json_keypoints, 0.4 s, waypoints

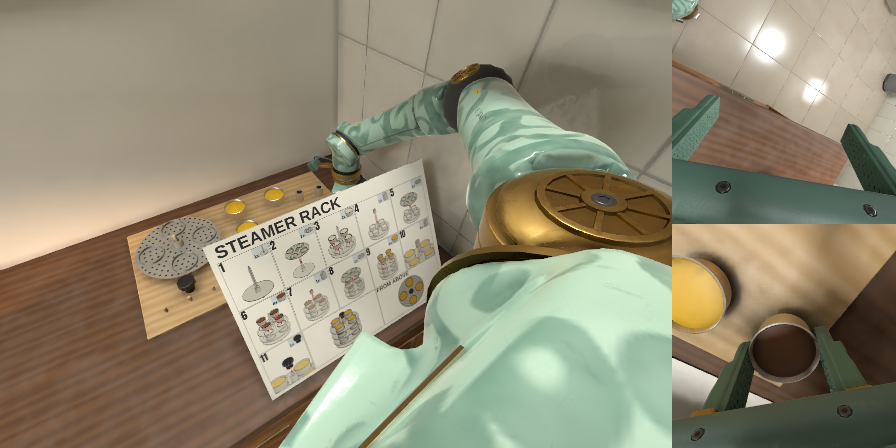R 416 -550 43, -1 0 -100, 41 -91 0, 53. L 350 208 328, -19 48 -86, 4 88 48, 110. Base. Head -53 46. Camera 89 -65 609, 42 -56 -72, -80 -60 0
{"right": {"points": [417.4, -549.7, 162.8, 400.8, -516.7, 42.9, 431.1, -583.5, 42.7]}, "left": {"points": [372.9, 150.5, 430.6, 352.7, 264.8, 358.9, 347.2, 150.9, 296.5]}, "base": [0.0, 0.0, 0.000], "head": [-0.933, 0.798]}

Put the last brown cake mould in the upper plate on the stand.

{"right": {"points": [431.9, -503.1, 216.1, 416.6, -472.1, 96.2, 444.3, -534.7, 96.0]}, "left": {"points": [372.5, 150.6, 430.7, 352.3, 265.0, 359.0, 346.9, 151.0, 296.7]}}
